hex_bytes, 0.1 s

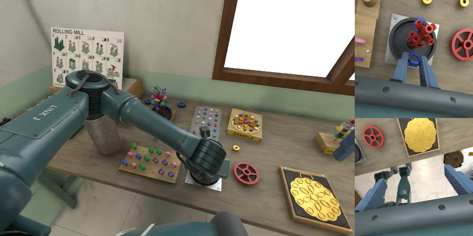R 382 258 169, 0 100 0, 96 0 -27, 110. L 94 460 271, 15 90 40, 96 -4 -28, 22. Base. Head 16 41. Camera 544, 0 66 75, 100 0 0

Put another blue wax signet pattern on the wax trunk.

80080080080080080000080980A815800800800CF7800800800800800
